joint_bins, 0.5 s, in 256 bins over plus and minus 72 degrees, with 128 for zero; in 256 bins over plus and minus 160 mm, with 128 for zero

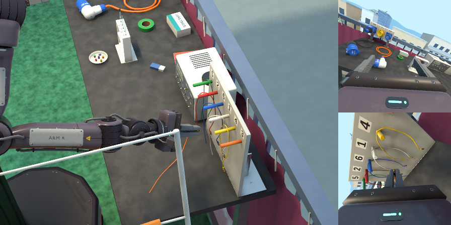R joints -34 24 28 100 -18 -7 93, 442 -501 1019, 88 -14 -46, -47 -41 -78, 5. L joints -43 40 -1 88 15 42 -124, 377 396 997, 96 -26 -7, -23 -93 29, 110. Torso joints 945. Base. Camera -139 -1261 2186, 36 55 -75, 83 -56 -2

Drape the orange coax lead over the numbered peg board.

135 111 154 120 130 157 157 0 128 128 128 128 128 128 128 255 128 128 128 128
